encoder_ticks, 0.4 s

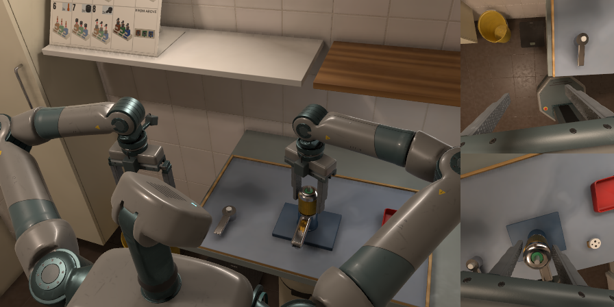R joints 111 40 -98 114 -73 89 -79, 532 -180 117, 0 0 -100, -48 -87 0, 67. L joints 113 51 -81 133 -62 99 -95, 401 227 175, 0 0 -100, 0 -100 0, 128. Torso joints 566. Camera -311 -288 965, 73 28 -62, 29 -95 -8
3315,2504,933,3344,1217,3061,1154,67,3328,2630,1121,3560,1346,3173,967,128,566

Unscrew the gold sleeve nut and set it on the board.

3364,2498,867,3346,1236,3014,1796,67,3328,2630,1121,3560,1346,3173,967,128,566
